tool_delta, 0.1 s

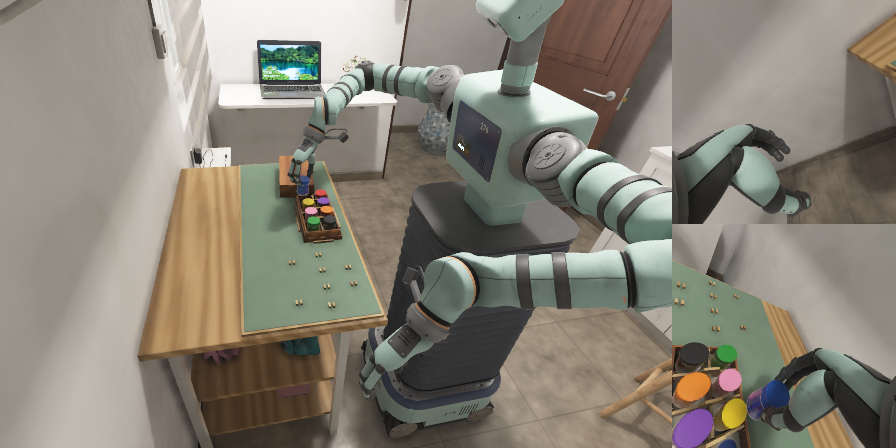R -65 549 940, -1 100 0, -67 -1 -75, 30, tips 13 16 105, 20 59 106, 5 59 105. L 110 549 322, 0 100 1, 79 0 61, 50, tips 12 -8 104, 20 -70 105, 5 -70 105. Base. Camera 695, 4 60 80, 100 -6 0

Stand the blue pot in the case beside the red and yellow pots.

R477465513501500498485t501512498i499494499m500495498 L500500500500500500501t500500500i500500500m500499500 B500500500
